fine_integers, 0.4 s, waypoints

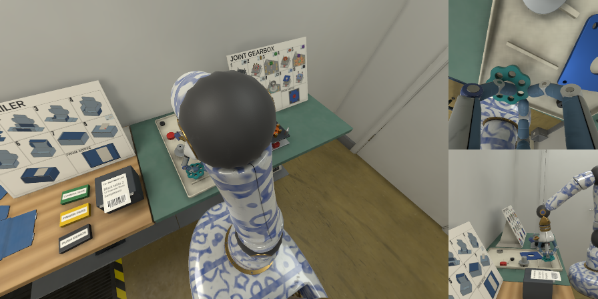R 348 36 46, -16 0 -99, -4 -100 0, 20, tips 0 -21 133, 14 8 132, -14 9 133. Base. Camera 6 118 612, 54 -27 -80, -45 -89 0
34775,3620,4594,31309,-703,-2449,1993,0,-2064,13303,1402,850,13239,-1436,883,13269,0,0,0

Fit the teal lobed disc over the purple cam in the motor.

39984,-2073,6173,31344,-1610,-1622,505,0,-1365,12903,905,243,12737,-835,279,12868,-3,2,0
